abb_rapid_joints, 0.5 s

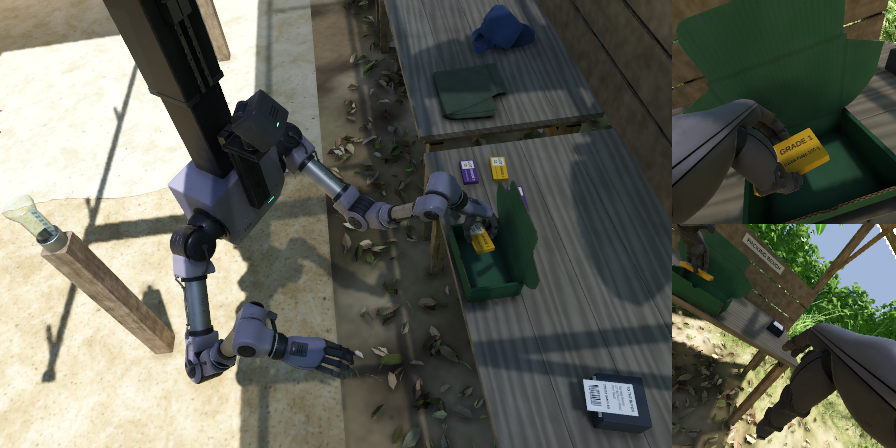R joints 25 40 135 51 -82 14, 520 -284 175, 39 18 -91, 82 38 42, 96, tips 15 -12 123, 26 105 124, 5 106 125, -16 106 122, -40 102 103. L joints 53 -4 80 -17 -93 44, 701 272 126, 24 -22 -95, -74 -68 -3, 48, tips 15 -13 125, 23 -76 125, 5 -76 125, -13 -75 122, -34 -75 109. Torso joints 261. Base. Camera 866 -570 1346, -38 45 -81, 85 52 -11
T_ROB_R: MoveAbsJ [24.8,40.2,134.6,51.3,-82.1,13.7], vmax, fine, tool0;
T_ROB_R: g_MoveTo 96.0;
T_ROB_R: Set_thumb [15.0,-12.1,123.0];
T_ROB_R: Set_index [25.9,105.5,124.4];
T_ROB_R: Set_middle [5.0,106.4,125.3];
T_ROB_R: Set_ring [-16.1,106.2,121.7];
T_ROB_R: Set_little [-39.7,102.0,103.2];
T_ROB_L: MoveAbsJ [53.1,-3.9,80.3,-17.3,-92.8,43.7], vmax, fine, tool0;
T_ROB_L: g_MoveTo 47.5;
T_ROB_L: Set_thumb [15.0,-13.2,124.5];
T_ROB_L: Set_index [23.1,-75.8,125.2];
T_ROB_L: Set_middle [5.0,-75.6,125.2];
T_ROB_L: Set_ring [-13.3,-75.4,121.7];
T_ROB_L: Set_little [-33.9,-74.9,109.3];
Set_torso [260.7];
Set_base [0.0,0.0,0.0];

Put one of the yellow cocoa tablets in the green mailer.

T_ROB_R: MoveAbsJ [24.9,40.2,134.5,51.3,-82.1,13.6], vmax, fine, tool0;
T_ROB_R: Set_thumb [15.0,-12.0,123.1];
T_ROB_R: Set_index [25.9,105.4,124.4];
T_ROB_R: Set_ring [-16.1,106.2,121.8];
T_ROB_L: MoveAbsJ [55.3,-4.5,74.4,-14.1,-87.5,41.9], vmax, fine, tool0;
T_ROB_L: g_MoveTo 32.5;
T_ROB_L: Set_thumb [16.1,-26.6,122.4];
T_ROB_L: Set_index [22.1,-68.9,124.2];
T_ROB_L: Set_middle [5.0,-71.1,124.2];
T_ROB_L: Set_ring [-13.4,-73.8,121.5];
T_ROB_L: Set_little [-34.0,-74.3,109.3];
